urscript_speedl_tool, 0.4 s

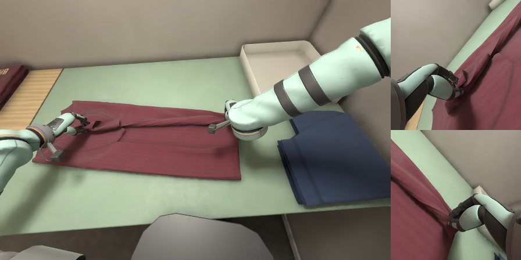R 99 444 319, 1 99 13, 4 -13 99, 2, tips 13 31 104, 18 45 106, 3 46 105. L -388 435 287, 5 95 32, -16 32 -93, 0, tips 14 -34 103, 18 -48 104, 3 -46 105. Base. Camera 476, -3 85 53, 100 3 0

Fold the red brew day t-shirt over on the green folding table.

speedl(in_tool([0.000, -0.003, -0.004, 0.05, 0.02, 0.00]), a=5) # right
rq_move(113) # right
set_thumb([0.000, -0.023, -0.002]) # right
set_index([0.000, 0.027, -0.002]) # right
set_middle([0.001, 0.027, -0.003]) # right
speedl(in_tool([-0.001, 0.004, -0.005, -0.10, 0.00, 0.00]), a=5) # left
rq_move(112) # left
set_thumb([-0.002, 0.028, 0.000]) # left
set_index([0.001, -0.021, 0.001]) # left
set_middle([0.001, -0.023, -0.001]) # left
set_base([0.000, 0.000, 0.000])
